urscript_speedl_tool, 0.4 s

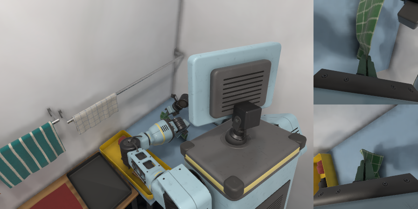R 82 1010 925, -54 83 13, 71 37 60, 2. L 191 1002 786, 25 85 47, 67 -50 55, 2. Base. Camera 1099, 2 70 72, 100 -2 0

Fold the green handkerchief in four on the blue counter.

speedl(in_tool([-0.027, -0.038, 0.051, -0.03, -0.01, -0.01]), a=5) # right
rq_move(244) # right
speedl(in_tool([-0.001, -0.068, 0.009, 0.01, -0.05, 0.01]), a=5) # left
rq_move(248) # left
set_base([0.000, 0.000, 0.000])
